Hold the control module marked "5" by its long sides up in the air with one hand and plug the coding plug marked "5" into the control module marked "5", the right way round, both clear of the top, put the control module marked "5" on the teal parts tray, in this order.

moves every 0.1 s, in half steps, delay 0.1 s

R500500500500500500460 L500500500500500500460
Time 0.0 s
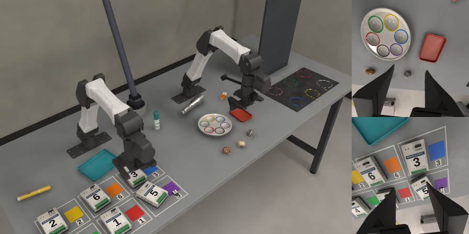C539 R452738464500600502576499565075 L566739559499600500576501565075

R509504499498500499460 L490500493494502498460
R525512495496502499471 L475500480489504495475
R544520493493502496500 L457504462478508489500
R566526491489504495500 L440506442472512483500
R576528490486504491500 L431510431467514479500
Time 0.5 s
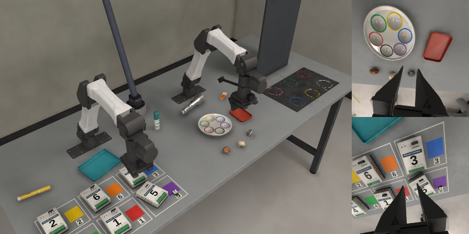C539 R456740463501600500579499562030 L562740555503600493578502562035

R581528489486504491500 L431512425465514477500
R581526489486504490500 L430514426463512476500
R583524488485506489500 L430514428463512476500
R581526487485506489500 L427512430463514478500
R582528485485506489500 L427512430465514479500
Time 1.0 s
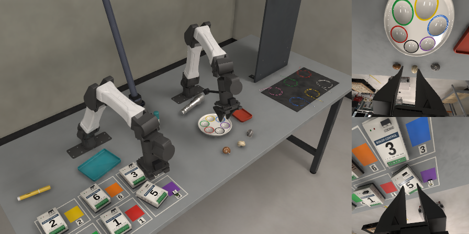C539 R472745462508599490578500562030 L547743539516593468585504553035

R582528485485504489500 L427512430465514479500
R582526485484504491500 L427512430463514478500
R579526487486504491500 L429518432465514479500
R575528487486506491500 L430528435471512479500
R564530488488504492500 L440528444476510482500
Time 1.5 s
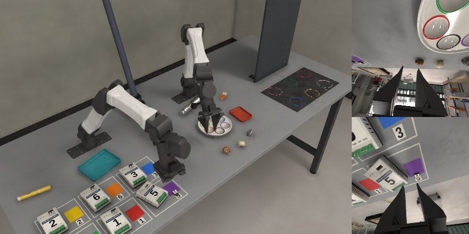C539 R488750459514597480580501560030 L532747524524579444591502542035

R549526492492504493500 L455524455481508486500
R533518493 L473522473488506490500
R520512496497502497500
hold
hold
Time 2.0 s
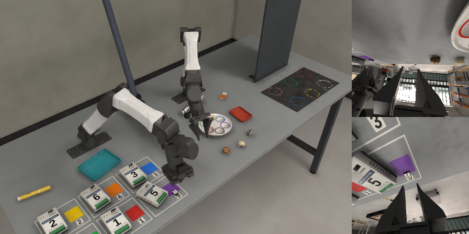C539 R495753458518595476581500558030 L524749516527570434593500537035

R505506497498500501500
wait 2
R501526496501494502500
R498546493503488505500
R494564492504482507500
R492572493503482509500
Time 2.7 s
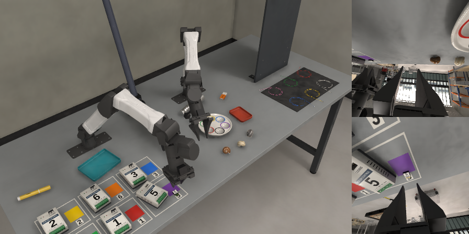C539 R496755457518595476580500560030 L524749516527570433593500537035

R490566493502486507500
R491554495503492505500
R492540498
R494532500
hold
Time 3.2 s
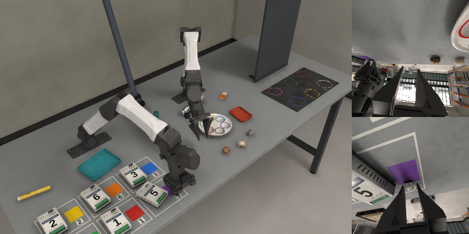C539 R495764456517596477574503567030 L524749516527570433593500537035

R493522502503500503500
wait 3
R494522500503500503483
hold
hold
R491522501503500505493
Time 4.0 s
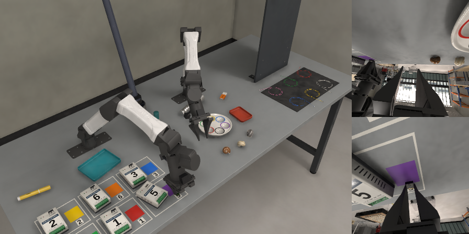C539 R495765456517596478574502567017 L524749516527570434593500537035

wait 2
R492506498501500502500
R497476497498500499500
R501458511498504499500
R501452538498510499500
R507454567497518497500
R517460595494524494500
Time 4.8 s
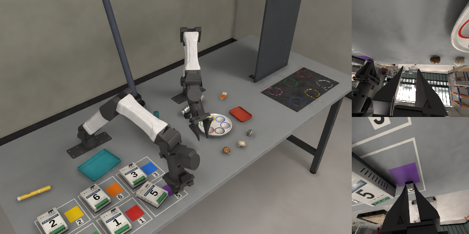C539 R495763459515597479575503566017 L524750516527570434593500537035

R519476610495528494500
R517492610497528497500
R509514588500524500500
R502538555501516504500
R498544529
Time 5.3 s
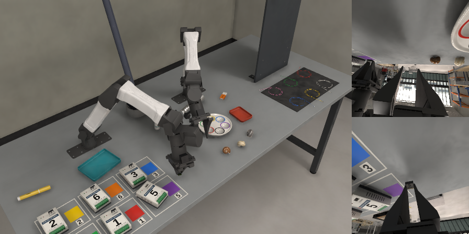C539 R498761480512596475587502550017 L524750516527570434593500537035

R499538510
R497532503
R493528502499500504500
hold
R491526501
hold
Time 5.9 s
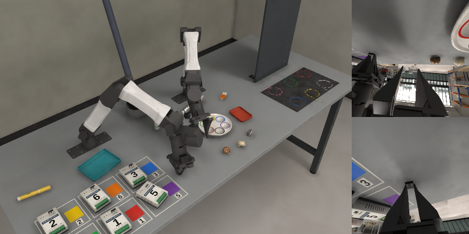C539 R498764483512596474587502549017 L524750517527570434593500537035

R491526501500502506500
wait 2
R491526501500500506513
hold
R485526500
hold
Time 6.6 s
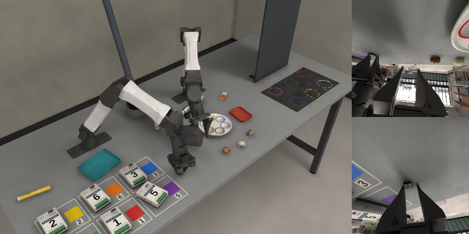C539 R499764483514596474587501549030 L524750517527570434593500537035

R485518502500502508500
R490482499499502504500 L502510501
R491442495498500501500 L502508501502500499500
R488408490494498498500
R485390481492494491540
R465406464486486483540
R442436449484478478540 L499508498
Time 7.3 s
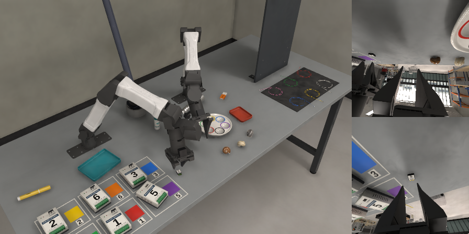C539 R496754482513596474586502550043 L524750517527570434593500537035

R421468438480470477520 L486506483
R409492435477466478500 L471506464
R407504436477464478500 L448502436500498500500
R405506435475462478500 L430502416
R406506438475462478500 L420506406
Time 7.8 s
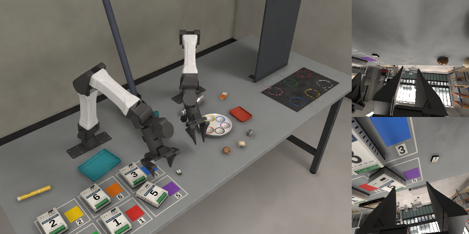C539 R480749468535587465573498568075 L519751510527570434593500537035

R411504441477464478500 L418512406
R428502455482472482500 L419516410
R448500472488480486500 L422518413502498499500
R469500486492488491500 L438520431
L455520449
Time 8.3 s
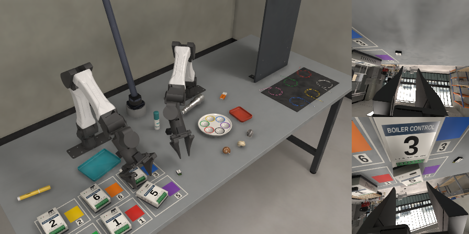C539 R464750458553576463557500582075 L501752489527569433592500538035

R494498498 L475516473
hold
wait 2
L499508498
hold
hold
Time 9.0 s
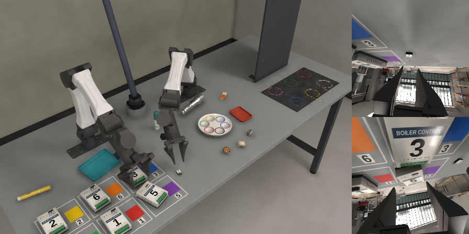C539 R463750458554576463556500583075 L498753486527570434593500538035

hold
R501508502497494503500 L498522499501494502500
R505520506495488509500 L498540501500492506500
R506530506494484513500 L499552498497488510500
R508536509494482513500 L499554498497488510500
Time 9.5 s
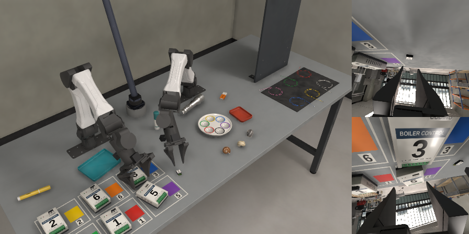C539 R464751458553576464553503584075 L498756486527570434591502540035

R506534508 L499548498500492508500
R500528506 L502540499
hold
hold
hold
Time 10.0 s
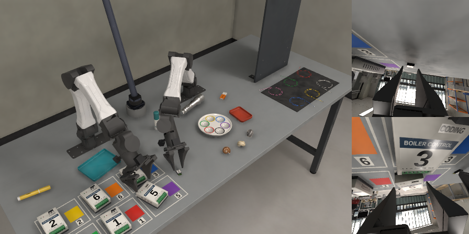C539 R465755459553578465548507588075 L498761485527570434590507544035

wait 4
R499512504 L503522503
R501516504501498502500 L505524506502498499500
R501520502502498501500 L505528506
R502526501 L503528505
R504530501500498500500 L501528504
R503532503 L501526502
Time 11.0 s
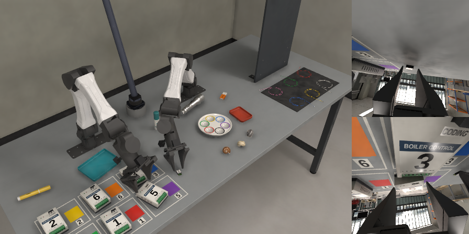C539 R465757458553578466548506588075 L498763485527570434590506544035

R501530502 L501524502
R499526502 L501526504
L501526504
hold
R501510504
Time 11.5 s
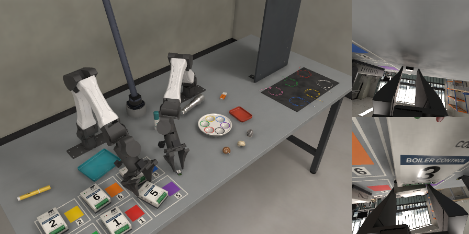C539 R465761458553578465548507588075 L497763485527570434590506544034

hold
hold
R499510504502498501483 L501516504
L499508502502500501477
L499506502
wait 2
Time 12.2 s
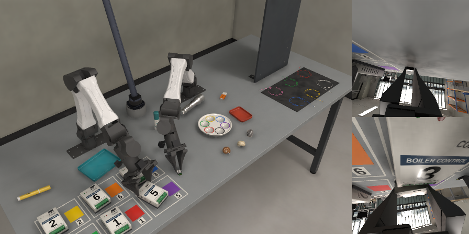C539 R465761458553577465548507588070 L497763485527570434590506544017

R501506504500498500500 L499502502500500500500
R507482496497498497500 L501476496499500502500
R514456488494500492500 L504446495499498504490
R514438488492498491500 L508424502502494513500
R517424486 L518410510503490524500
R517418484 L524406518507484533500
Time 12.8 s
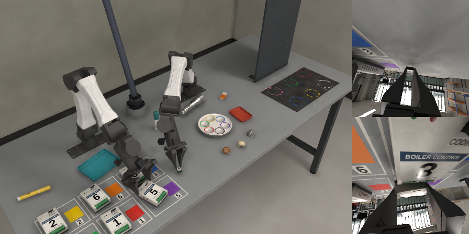C539 R465758458553578466548506588070 L498758486526573437589508546017

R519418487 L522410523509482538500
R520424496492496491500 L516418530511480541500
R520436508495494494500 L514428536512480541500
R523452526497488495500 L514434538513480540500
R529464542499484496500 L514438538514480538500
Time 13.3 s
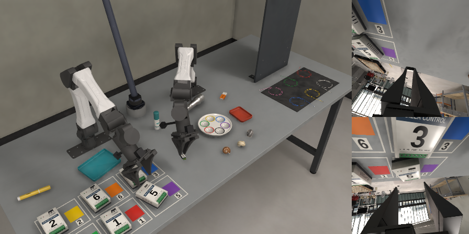C539 R467746458556575464546508588058 L502745492513584447577525558017

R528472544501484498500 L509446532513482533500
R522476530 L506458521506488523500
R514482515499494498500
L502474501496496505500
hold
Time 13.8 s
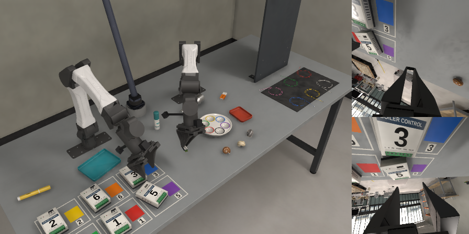C539 R471743464558575469540507591058 L504740497503589455567532567017

hold
R500500500500500500500 L500500500500500500500
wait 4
R494516492502502501517
R486534483503504503500
R479552473503506503500
R473560467505508506500
